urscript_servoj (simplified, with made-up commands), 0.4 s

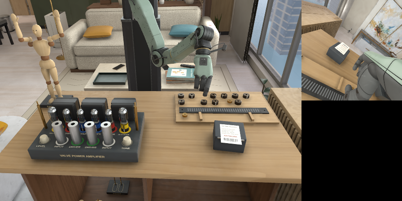R joints -45 25 105 -29 -103 37, 556 352 148, 0 -1 -100, 99 -11 1, 35, tips 20 19 135, 20 94 137, 8 52 90, -13 48 80. Torso joints 622. Base. Camera 1511 185 703, -84 -7 -53, -6 100 -4
servoj([-0.7812, 0.4430, 1.8307, -0.5083, -1.7985, 0.6492])
rq_move(176)
set_thumb([0.020, 0.019, 0.135])
set_index([0.020, 0.094, 0.137])
set_middle([0.008, 0.052, 0.090])
set_ring([-0.013, 0.048, 0.080])
set_torso([0.622])
set_base([0.000, 0.000, 0.0000])

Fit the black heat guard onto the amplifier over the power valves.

servoj([-0.9321, 0.4464, 1.5980, -0.5275, -1.6138, 0.8149])
rq_move(177)
set_ring([-0.013, 0.049, 0.079])
set_base([0.000, 0.000, 0.0003])
